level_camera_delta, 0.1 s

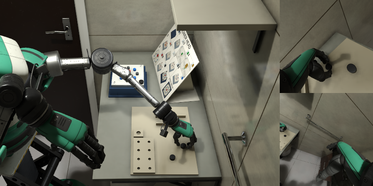R -146 607 435, 0 100 0, 98 0 -19, 96, tips 15 -12 123, 21 106 124, 4 106 125, -13 107 122, -28 104 102. L 206 1126 847, 2 100 1, -99 2 17, 30, tips 15 -25 124, 24 -70 125, 6 -70 124, -10 -40 65, -21 -39 59. Base. Camera 1154, 1 69 72, 100 -1 0

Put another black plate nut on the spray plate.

R500500500t500500500 L500505501500500500504t499502500i500498501m500498500r500500501l500500501 B500500500
